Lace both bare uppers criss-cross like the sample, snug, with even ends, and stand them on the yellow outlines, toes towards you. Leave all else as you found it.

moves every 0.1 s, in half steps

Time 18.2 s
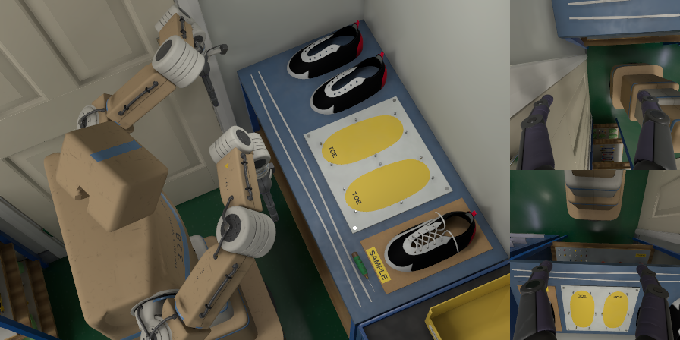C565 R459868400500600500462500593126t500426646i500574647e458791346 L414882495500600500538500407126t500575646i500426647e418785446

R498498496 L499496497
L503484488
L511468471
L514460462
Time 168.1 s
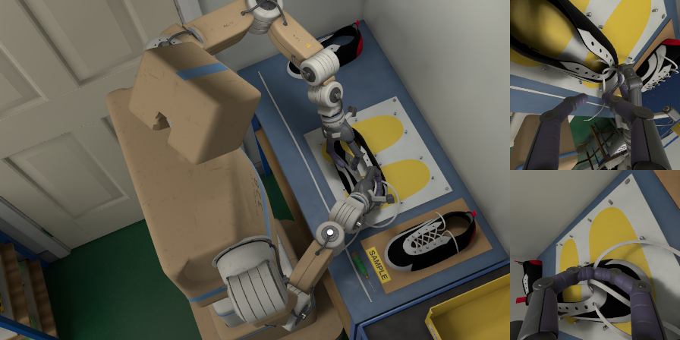C565 R535901419544562565510569428000t500492630i500505631e473854324 L513887426522587455580457458020t500518646i500482646e461804493

L487500499478468521500
hold
L499496497499498502500
L498496499500500500500
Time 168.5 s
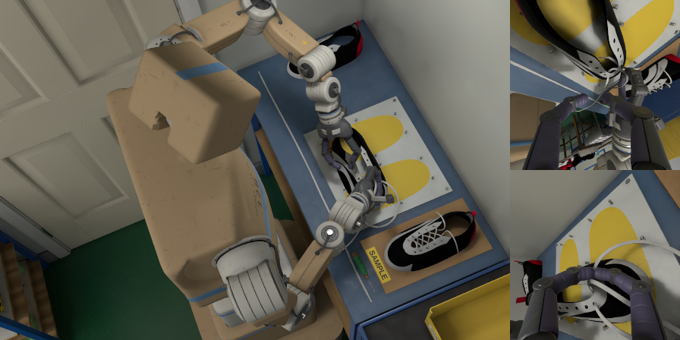C565 R535901419544562565510569428000t500492630i500505631e473854324 L511888426520583448592465481020t500518646i500482646e458806495

hold
L498498499
L499498497
hold
hold
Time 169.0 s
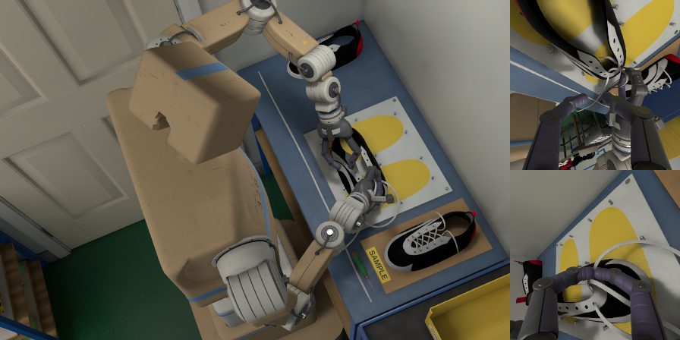C565 R535901419544562565510569428000t500492630i500505631e473854324 L511887426520583448592465481020t500518646i500482646e458806495

L507496493521524485500
L513496487545550469500
L519496481565568455500
L520498479570574451500e566458437
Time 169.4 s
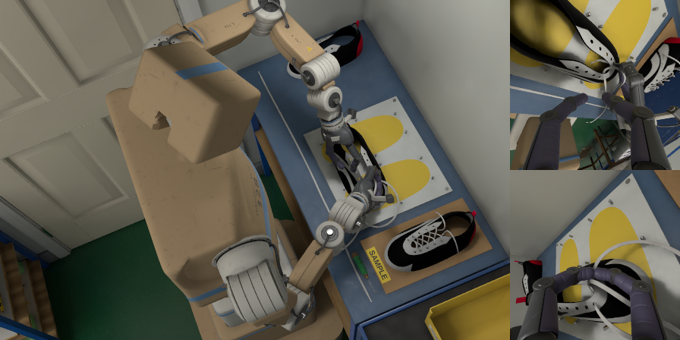C565 R535901419544562565510569428000t500492630i500505631e473854324 L514888425524590464574459447020t500518646i500482646e466801489

L517498484557562460500e553466444
L511496490540542473500
L503496495520520486500
hold
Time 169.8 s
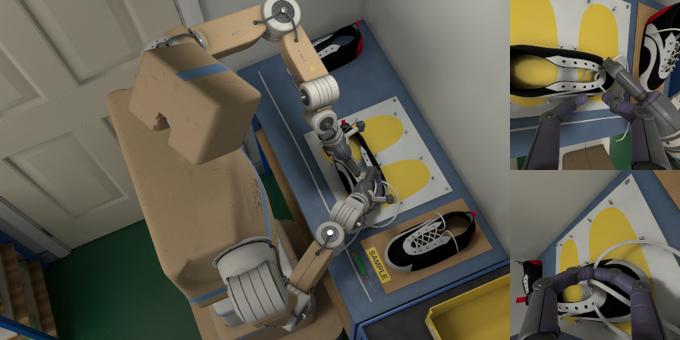C565 R535901419544562565510569428000t500492630i500505631e473854324 L517888423535592481543467416020t500518646i500482646e473796481

hold
hold
L507502523491514504500
L517508548477528507500
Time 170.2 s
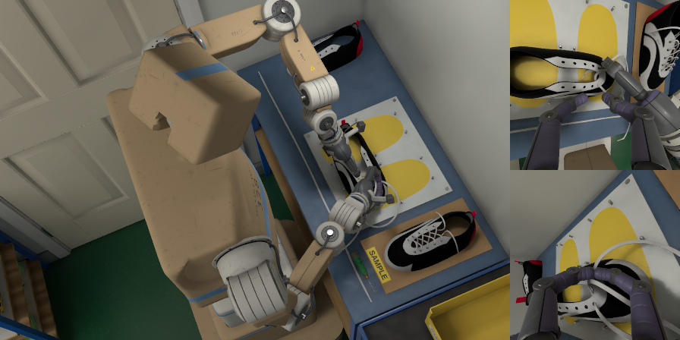C565 R535901419544562565510569428000t500492630i500505631e473854324 L517888424534592479540466415020t500518646i500482646e472796482

L521518565463532510500
L519524561459526510500
L512518542470516507500
L504506516485508502500
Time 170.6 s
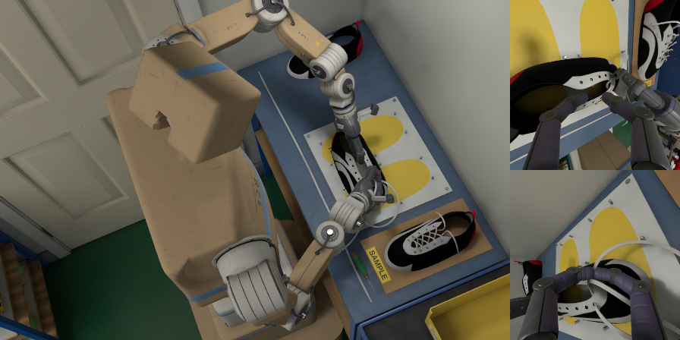C565 R535901419544562565510569428000t500492630i500505631e473854324 L521892435521586453528448419020t500518646i500482646e466800490

hold
L498498499
hold
hold
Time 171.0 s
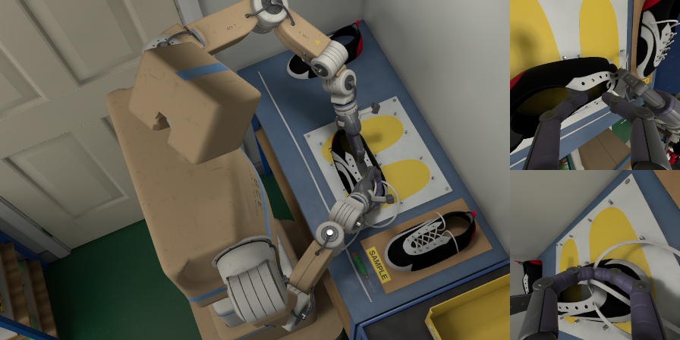C565 R535901419544562565510569428000t500492630i500505631e473854324 L521893436520584450527446420020t500518646i500482646e465800490

hold
hold
L499508497497500501500
L500522496495500501500
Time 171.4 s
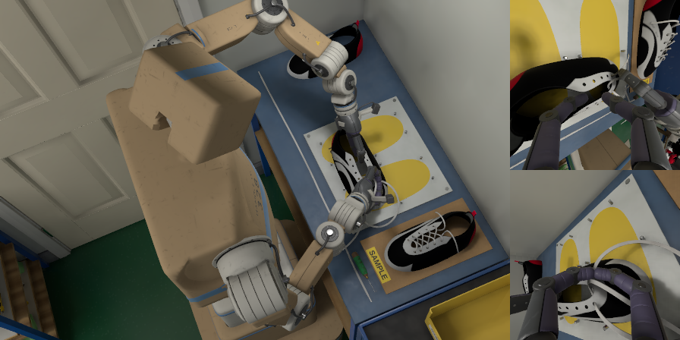C565 R535901419544562565510569428000t500492630i500505631e473854324 L521894436520584449527446421020t500518646i500482646e465801490

L500534496493502500500
L501538494491502499500
L502534492492504498500
L503528488491504495500
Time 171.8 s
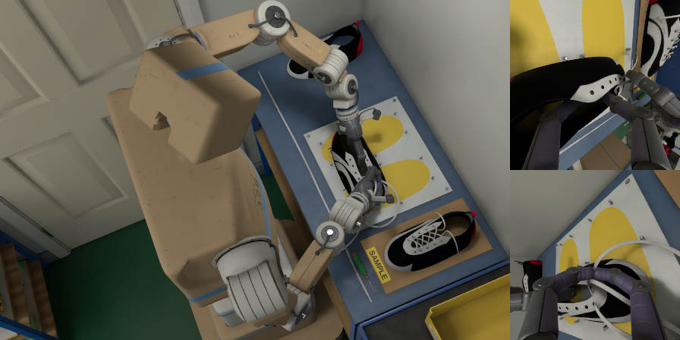C565 R535901419544562565510569428000t500492630i500505631e473854324 L522902434519581444525441423020t500518646i500482646e466807486

L504520486491506492500
L505512484490508489500
L507508481489508487500
L507506481491508488500
